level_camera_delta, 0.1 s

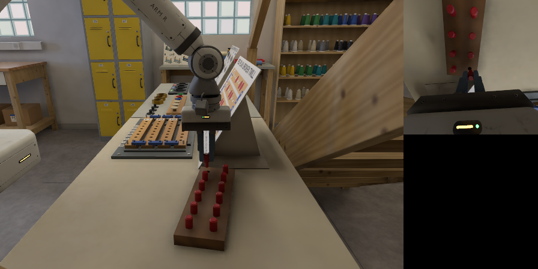R 10 283 609, 1 100 0, -100 1 2, 13. Camera 348, 0 35 94, 100 1 0

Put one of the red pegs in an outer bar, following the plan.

R476468516500500500487
